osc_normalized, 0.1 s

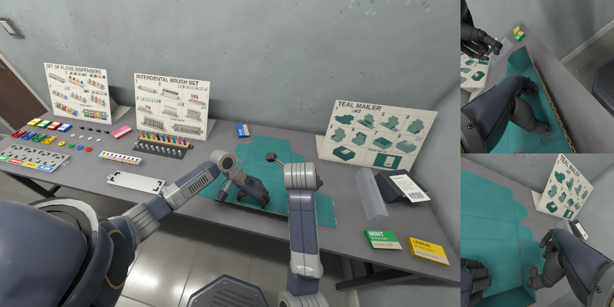R 485 -109 112, 0 0 -100, 86 -51 0, 30, tips 15 16 108, 16 78 108, 6 44 74, -10 40 66, -22 39 59. L 438 41 16, 1 0 -100, -4 100 0, 80, tips 14 2 124, 21 -94 125, 5 -93 124, -12 -95 122, -28 -96 107. Base. Camera 105 23 662, 64 20 -74, 30 -96 0

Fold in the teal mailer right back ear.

[0.081, -0.050, -0.007, 0.003, 0.002, -0.178, 0.36, 0.000, 0.000, 0.000, 0.000, 0.000, 0.000, 0.000, 0.000, 0.000, 0.000, 0.000, 0.000, 0.000, 0.000, 0.000, 0.000, 0.000, 0.000, 0.000, 0.000, 0.000, -0.62, 0.000, 0.000, 0.000, 0.000, 0.000, 0.000, 0.000, 0.000, 0.000, 0.000, 0.000, 0.000, 0.000, 0.000, 0.000, 0.000, 0.000, 0.000]
